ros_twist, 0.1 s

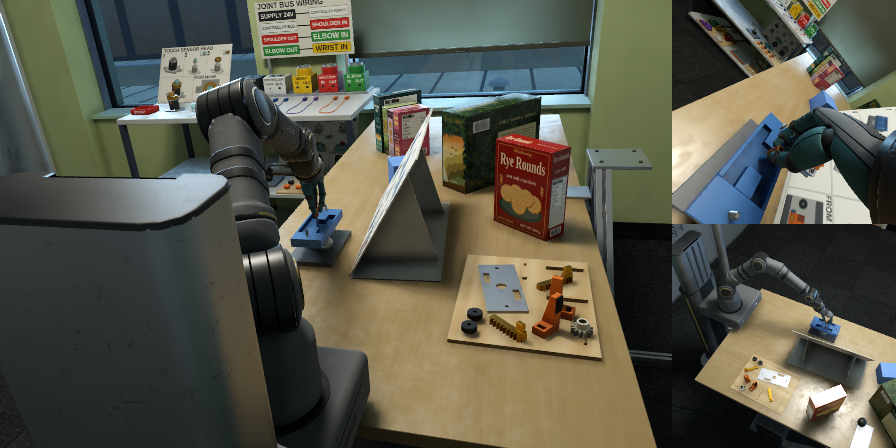R 634 135 109, 3 3 -100, 100 1 3, 4, tips 13 30 104, 18 49 105, 3 45 106. Base. Camera -437 -282 586, 86 30 -41, 29 -95 -9

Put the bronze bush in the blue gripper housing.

twist: {linear: {x: -0.001, y: -0.001, z: -0.013}, angular: {x: 0.00, y: 0.00, z: 0.00}}
gripper: {position: 0.000}
thumb: {thumb_x: 0.000, thumb_y: 0.000, thumb_z: 0.000}
index: {index_x: 0.000, index_y: 0.000, index_z: 0.000}
middle: {middle_x: 0.000, middle_y: 0.000, middle_z: 0.000}
cmd_vel: {linear: {x: 0.000, y: 0.000}, angular: {z: 0.00}}
